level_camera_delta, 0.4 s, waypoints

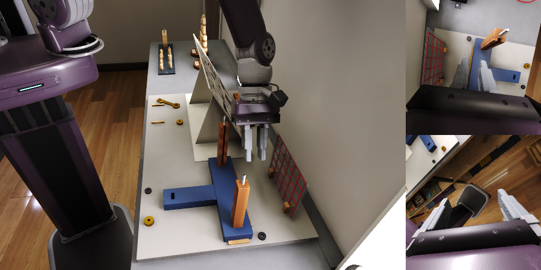R -466 283 221, 43 90 7, -27 21 -94, 94. L 118 396 404, 5 90 -44, -99 -1 -12, 22. Base. Camera 602, 0 64 77, 100 -1 0

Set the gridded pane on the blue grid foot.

R500500500500500500500 L570491510499501500500 B500500500
